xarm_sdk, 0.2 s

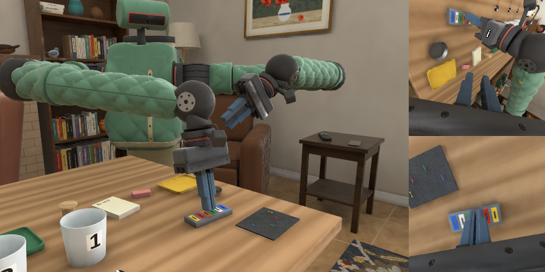R 846 303 37, 17 15 -97, 66 -76 0, 1. L 689 350 183, 44 -69 -57, 33 -47 82, 15. Camera 1423 307 297, -98 -2 -20, -2 100 0
right.set_servo_cartesian([845.8, 302.5, 36.6, 179.9, -12.9, 41.0])
right.set_gripper_position(8)
left.set_servo_cartesian([688.6, 350.4, 183.4, 124.9, 1.3, 33.1])
left.set_gripper_position(117)

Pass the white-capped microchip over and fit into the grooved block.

right.set_servo_cartesian([845.9, 302.4, 35.1, 179.9, -12.9, 40.9])
right.set_gripper_position(20)
left.set_servo_cartesian([688.4, 350.5, 183.4, 124.9, 1.3, 33.1])
